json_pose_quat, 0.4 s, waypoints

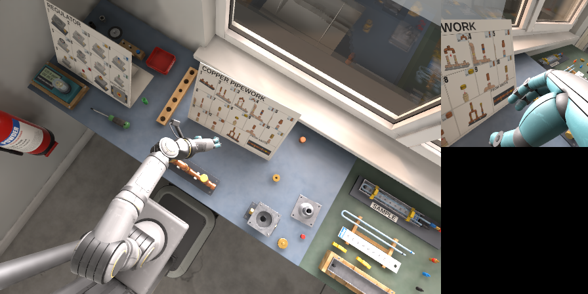R 474 10 259, 38 18 -91, 42 -91 0, 43, tips 13 12 105, 18 67 105, 3 67 105. Base. Camera 316 -131 1176, 17 9 -98, 55 -84 2
{"arm": {"position": [0.474, 0.010, 0.259], "rotation": [0.047, -0.953, -0.213, -0.208], "gripper": 0.043, "thumb": [0.013, 0.012, 0.105], "index": [0.018, 0.067, 0.105], "middle": [0.003, 0.067, 0.105]}, "base": [0.000, 0.000, 0.000]}

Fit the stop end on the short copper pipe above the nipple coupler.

{"arm": {"position": [0.516, -0.002, 0.212], "rotation": [0.060, -0.937, -0.278, -0.204]}}
